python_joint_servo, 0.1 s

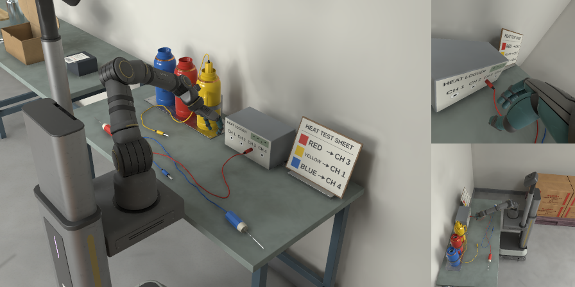R joints -76 40 -56 103 -9 47 113, 497 133 138, 25 8 -96, 29 -96 -1, 25, tips 13 21 105, 18 58 106, 4 59 105. Torso joints 468. Base. Camera -561 -1078 1083, 56 64 -53, 75 -66 1
arm.servo_j([-1.327, 0.706, -0.981, 1.793, -0.150, 0.815, 1.975])
arm.gripper.move(0.025)
arm.move_thumb(0.013, 0.021, 0.105)
arm.move_index(0.018, 0.058, 0.106)
arm.move_middle(0.004, 0.059, 0.105)
torso.move(0.468)
base.move(0.000, 0.000, 0.000)

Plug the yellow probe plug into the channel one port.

arm.servo_j([-1.470, 0.670, -1.004, 1.854, -0.236, 0.713, 1.967])
arm.move_middle(0.004, 0.058, 0.105)
